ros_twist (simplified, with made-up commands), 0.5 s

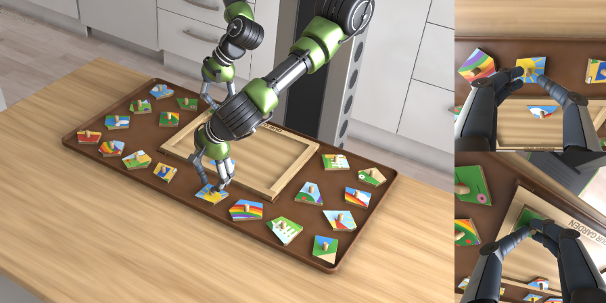R 237 -135 54, -2 3 -100, -55 83 4, 1, tips 0 -9 145, 12 9 147, -12 9 147. L 522 26 53, 0 0 -100, -9 -100 0, 20, tips 0 19 146, 12 -18 146, -12 -18 147. Base. Camera 1420 594 963, -68 -40 -61, -53 85 4

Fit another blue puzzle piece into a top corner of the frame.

right_twist: {linear: {x: -0.003, y: -0.001, z: -0.005}, angular: {x: 0.00, y: 0.02, z: 0.00}}
right_gripper: {position: 0.000}
right_thumb: {thumb_x: 0.000, thumb_y: 0.000, thumb_z: 0.000}
right_index: {index_x: 0.000, index_y: 0.000, index_z: 0.000}
right_middle: {middle_x: 0.000, middle_y: 0.000, middle_z: 0.000}
left_twist: {linear: {x: 0.000, y: -0.001, z: -0.032}, angular: {x: 0.00, y: 0.00, z: 0.00}}
left_gripper: {position: 0.009}
left_thumb: {thumb_x: 0.000, thumb_y: -0.014, thumb_z: 0.000}
left_index: {index_x: 0.000, index_y: 0.011, index_z: 0.000}
left_middle: {middle_x: 0.000, middle_y: 0.008, middle_z: -0.001}
cmd_vel: {linear: {x: 0.000, y: 0.000}, angular: {z: 0.000}}
